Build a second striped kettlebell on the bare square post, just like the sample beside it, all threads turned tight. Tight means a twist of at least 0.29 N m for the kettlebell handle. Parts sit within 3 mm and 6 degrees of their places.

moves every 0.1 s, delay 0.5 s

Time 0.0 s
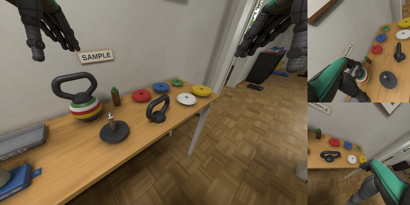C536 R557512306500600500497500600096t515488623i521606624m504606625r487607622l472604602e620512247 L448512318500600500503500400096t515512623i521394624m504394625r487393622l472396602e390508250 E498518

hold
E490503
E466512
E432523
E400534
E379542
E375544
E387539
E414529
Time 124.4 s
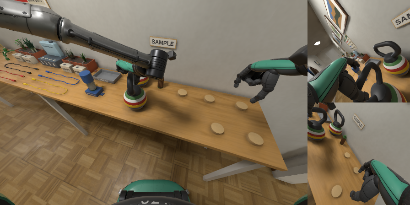C549 R580562315500600500483500599041t515508624i515585625m506544574r490540566l479540560e631538224 L476569351468588535560547436083t515503624i524404626m506404625r490460566l479461559e434503293 E500541

hold
hold
hold
hold
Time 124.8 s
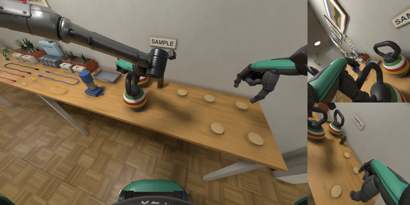C549 R580562315500600500483500599041t515508624i515585625m506544574r490540566l479540560e631538224 L476569351468588534560547436083t515503624i524404626m506404625r490460566l479461559e434504293 E500541

L500501500498500498500
L499502502495500495500
L498503504492500492500
L498505504490500490500
L498506505488500488500
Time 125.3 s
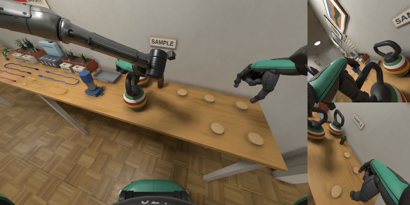C549 R580562315500600500483500599041t515508624i515585625m506544574r490540566l479540560e631538224 L476569351468588534560547436083t515503624i524404626m506404625r490460566l479461559e434504293 E500541

L498506505487500487500
L498505505488500488500
L498505505489500489500
L498504504491500491500
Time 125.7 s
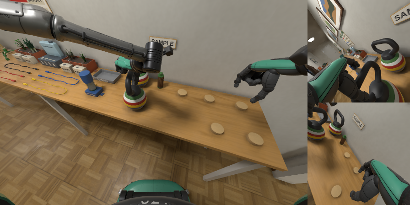C549 R580562315500600500483500599041t515508624i515585625m506544574r490540566l479540560e631538224 L476571352477594524565533431083t515503624i524404626m506404625r490460566l479461559e429505292 E500541

L498503502494504494500
L500502501497522498500e481498491
L500500500499540499500
L499499499500549499500
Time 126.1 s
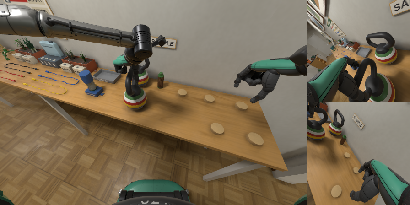C549 R580562315500600500483500599041t515508624i515585625m506544574r490540566l479540560e631538224 L476574354494600506568508428083t515503624i524404626m506404625r490460566l479461559e423509292 E500541

L499500498500551499500e462510479
L500500499500547500500
L501499500501540500500
L501499500501531499500i501501500
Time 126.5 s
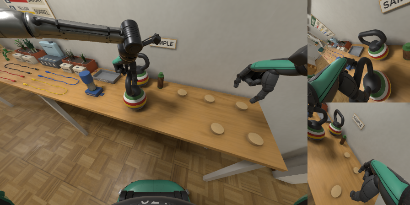C549 R580563316500600500483500599041t515508624i515585625m506544574r490540566l479540560e630538224 L475575355500600499543500410083t515503624i523404625m506404625r490460566l479461559e414511288 E500541

L501499499500523499500
L501499499500519499500i502502500
L502499499501517499500e496503497
L502499498501512500500t497499500
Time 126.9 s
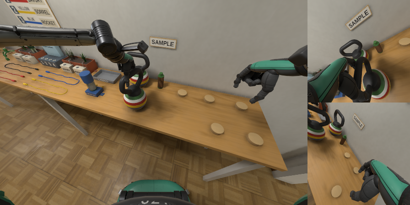C549 R580562316500600500483500599041t515508624i515585625m506544574r490540566l479540560e631538224 L475575354499600500477499403084t515503624i523403625m506404625r490460566l479461559e401515281 E500541

L502499498500507500500i504502501
Lt495499500i504503501
Li505503501
Lt497498500
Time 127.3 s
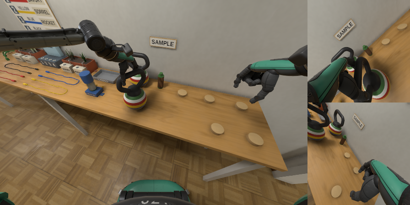C549 R580562316500600500483500599041t515508624i515585625m506544574r490540566l479540560e631538224 L475575355500600500450500414084t518503624i521403625m506404625r490460566l479461559e398518279 E500541

hold
Lt498498500
Li502503500
hold
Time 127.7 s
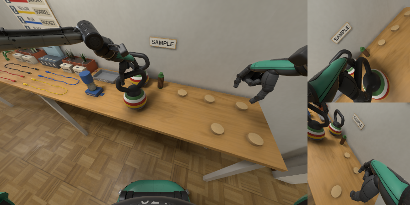C549 R580562316500600500483500599041t515508624i515585625m506544574r490540566l479540560e631538224 L475575355500600500445500416084t515503624i523403625m506404625r490460566l479461559e398518279 E500541

L501499498500502500500t502500500
L501499498500513500500t502501500
L501499498500527500500
L501499497501530500500i501502501
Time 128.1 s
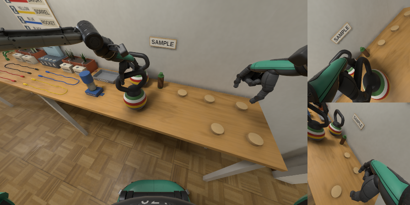C549 R580562316500600500483500599041t515508624i515585625m506544574r490540566l479540560e631538224 L475575355500600500445500417082t513502624i525404625m506404625r490460566l479461559e398518279 E500541

L502499497501524500500
L502499496500520500500
L502499496500518500500e504506505
L502499496500514500500e504503504
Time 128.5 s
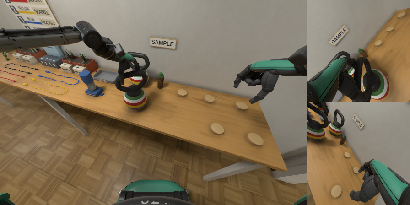C549 R580562316500600500483500599041t515508624i515585625m506544574r490540566l479540560e631538224 L475575355500600499430499429083t515502624i524404625m506404625r490460566l479461559e398521280 E500541

L501499495500509500500t496499500i505505501e502501502
hold
Lt495498500
Lt495498500i506506501
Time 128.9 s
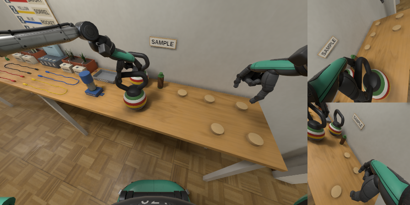C549 R580562315500600500483500599041t515508624i515585625m506544574r490540566l479540560e631538223 L475575355500600500412500452085t518503624i521403625m506404625r490460566l479461559e399524281 E500541

hold
Lt494498500i506506501
L501499495500508500500i506506501
L501499495500515500500i507506501
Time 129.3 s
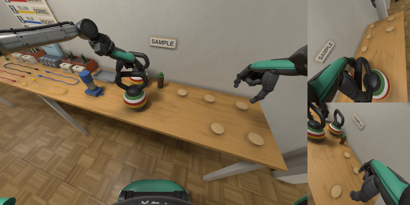C549 R580562315500600499483501599041t515508624i515585625m506544574r490540566l479540560e631538223 L475575355500600500410500457084t517503624i522403625m506404625r490460566l479461559e399524282 E500541

L501499495500516500500t495498500i506506501
L501499495500512500500
L500499495500508500500t498499501i504506501
hold
Lt499498500
Lt499500500i502505501
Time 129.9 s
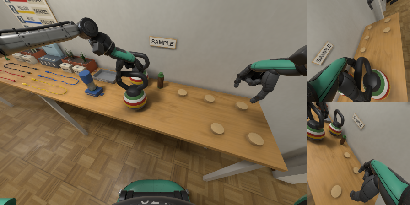C549 R580562315500600500483500599041t515508624i515585625m506544574r490540566l479540560e631538223 L475575355500600500406500467083t513502624i525404625m506404625r490460566l479461559e401526284 E500541

Lt501496501i500504501m500502500
L500499495500513500500t501492502i499505501m500505500r500500497l500500498
L500499495500526500500t502489502i500506501m500505500l501500497
L501499495500528500500i502508501m500504500r500500497
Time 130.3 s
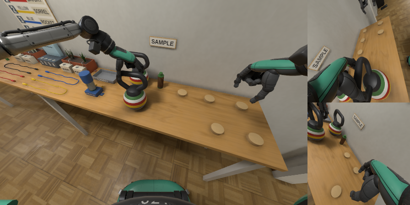C549 R580562315500600499483501599041t515508624i515585625m506544574r490540566l479540560e631538223 L475575355500600500404500473084t513503625i525404625m506404625r490460566l479461559e402527284 E500541

L501500495499524500500r500500497l501499498e517502511
L500500495499521500500t496493500i505507501m501500500r500500497l501500498
L500499494500520500500t495495500r500500497l500500498
L499499495500515500500t493497500i506506501m501499500r500500497l500500498
L498499496i506504501m500497500r499499499l500499499
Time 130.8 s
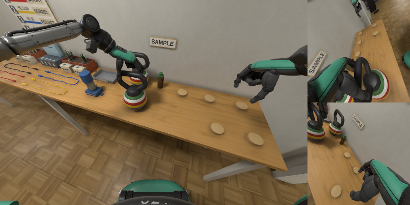C549 R580562315500600500483500599041t515508624i515585625m506544574r490540566l479540560e631538223 L475575355500600501400500494081t518502626i519402625m506409625r490460563l479461557e406529288 E500541

Lt493499500i505503501l500499500
Lm500497500r500499502l500500502
Lt493500499i504503501m501498500
L498499497499502499500t493502499i504502501m501497500r500500502
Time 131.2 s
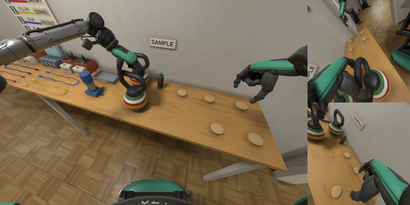C549 R580563316500600500483500599041t515508624i515585625m506544574r490540566l479540560e630538224 L476575355499600500402499519079t522500625i518403624m506409625r490460560l479460554e412530292 E500541

L498498497499498499500t493507499i504499501m501493500r500500502l501501502
L498497497500493500500t493510499i505494501m500489500r500499503l501502503
L498496497500490500500t495509498i503497501m500491500r500499503
L498485497500488500500t498506499i503499501r500500502l500500502
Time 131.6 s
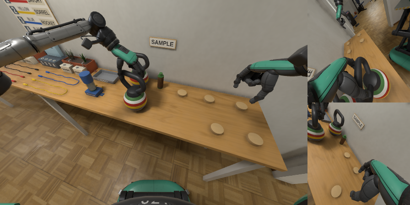C549 R580563316500600500483500599041t515508624i515585625m506544574r490540566l479540560e630538224 L476575355499600501402499521082t522500625i518401624m506406625r490459561l479460555e412530291 E500541

L499471497500487500500i503499500e489486491
L500466489500485500500t500501500r500501501e484481486
L500471477499484500500i501498499e478484481
L500479466499484500500t500499500r500501501e472489474
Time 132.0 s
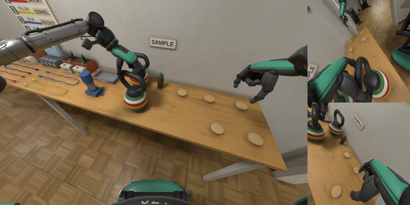C549 R580563316500600500483500599041t515508624i515585625m506544574r490540566l479540560e631538224 L476575355500600500400500510096t515511623i522395624m506395625r490458564l479462558e409529290 E500541

L500487460500483499500i499500500e470491471
L500491459500484499500
L500493460499485500500
L500495469499488500500
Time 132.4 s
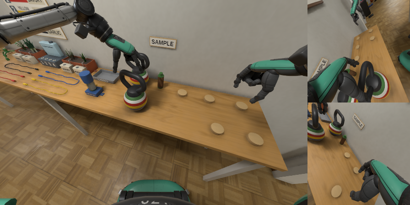C549 R580562315500600500483500599041t515508624i515585625m506544574r490540566l479540560e631538224 L475562350499600500401499487096t515513623i524394624m506394625r490459565l479461559e402522284 E500541

L500496480499492500500
L500498489499496500500
hold
hold
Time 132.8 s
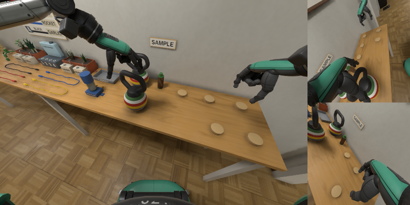C549 R580563316500600500483500599041t515508624i515585625m506544574r490540566l479540560e631538224 L475558333500600501407500463096t515512623i523394624m506394625r490460566l479461559e390520272 E500541

L500500500500500500500
hold
hold
hold
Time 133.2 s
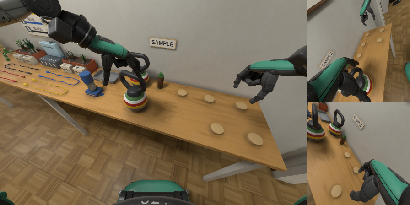C549 R580563316500600500483500599041t515508624i515585625m506544574r490540566l479540560e631538224 L475557327500600500410500456096t515512623i523394624m506394625r490460566l479461559e387520267 E500541

hold
hold
hold
hold
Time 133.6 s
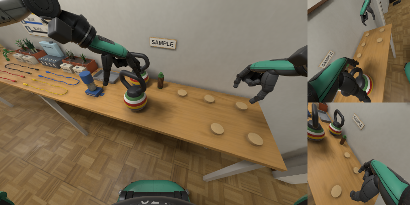C549 R580563316500600500483500599041t515508624i515585625m506544574r490540566l479540560e631538224 L475557327500600500410500456096t515512623i523394624m506394625r490460566l479461559e387520267 E500541

hold
hold
hold
hold
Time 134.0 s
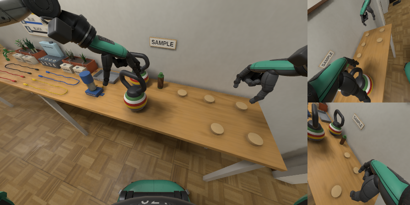C549 R580563316500600500483500599041t515508624i515585625m506544574r490540566l479540560e631538224 L475557327500600500410500456096t515512623i523394624m506394625r490460566l479461559e387520267 E500541

done
